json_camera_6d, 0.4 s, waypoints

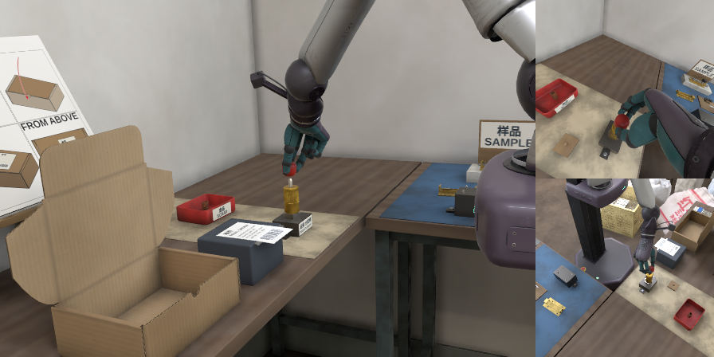R 47 -26 1235, -26 89 37, 40 -25 88, 21, tips 15 29 124, 24 65 126, 5 64 125, -10 43 56, -22 41 51. Base. Camera 431, -6 -97 -25
{"arm": {"position": [0.047, -0.026, 1.235], "rotation": [-0.877, -0.382, 0.291, 0.401, -0.252, 0.881], "gripper": 0.021, "thumb": [0.015, 0.029, 0.124], "index": [0.024, 0.065, 0.126], "middle": [0.005, 0.064, 0.125], "ring": [-0.010, 0.043, 0.056], "little": [-0.022, 0.041, 0.051]}, "base": [0.000, 0.000, 0.000]}

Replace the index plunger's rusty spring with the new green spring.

{"arm": {"position": [0.047, -0.018, 1.236], "rotation": [-0.877, -0.382, 0.291, 0.401, -0.252, 0.881], "gripper": 0.006, "thumb": [0.019, 0.066, 0.107], "index": [0.020, 0.042, 0.117], "middle": [0.005, 0.046, 0.117], "ring": [-0.010, 0.043, 0.056], "little": [-0.021, 0.041, 0.051]}, "base": [0.000, 0.000, 0.000]}
